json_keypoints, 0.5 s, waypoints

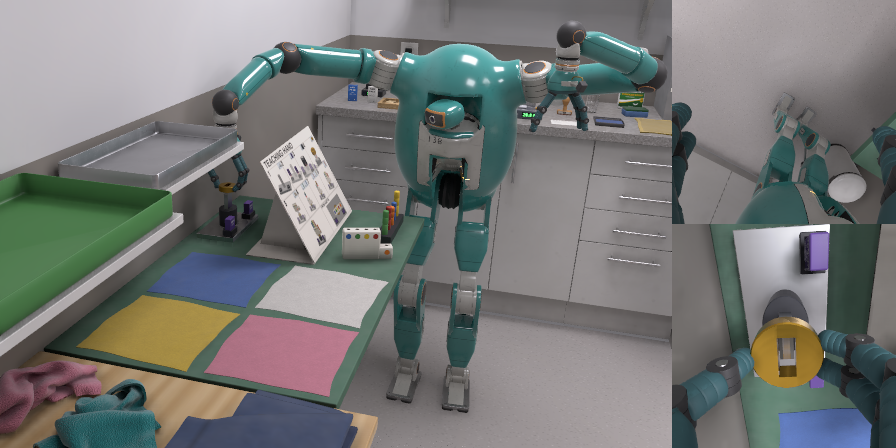R 488 -594 136, 0 -1 -100, 2 100 -1, 43, tips 0 -29 145, 12 32 146, -12 30 146. L 340 296 353, 0 0 -100, 50 -87 0, 126, tips 0 75 145, 12 -74 147, -12 -74 147. Base. Camera 2300 161 776, -91 -22 -36, -24 97 3
{"right": {"points": [487.4, -592.9, 256.3, 487.3, -625.0, 136.5, 488.5, -562.1, 136.2], "thumb": [0.0, -29.2, 144.8], "index": [11.5, 31.7, 146.3], "middle": [-11.5, 29.9, 145.9]}, "left": {"points": [340.3, 295.6, 473.4, 376.5, 232.8, 353.1, 303.5, 359.3, 353.7], "thumb": [0.0, 75.1, 145.4], "index": [11.5, -74.0, 146.6], "middle": [-11.5, -74.0, 146.6]}, "base": [0.0, 0.0, 0.000]}

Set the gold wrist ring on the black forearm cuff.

{"right": {"points": [487.6, -592.7, 248.4, 487.7, -617.5, 128.5, 488.7, -569.3, 128.3], "thumb": [0.0, -0.2, 133.8], "index": [11.5, 6.7, 139.3], "middle": [-11.5, 6.1, 138.9]}, "left": {"points": [340.2, 295.8, 473.4, 376.4, 232.9, 353.1, 303.4, 359.5, 353.8]}}
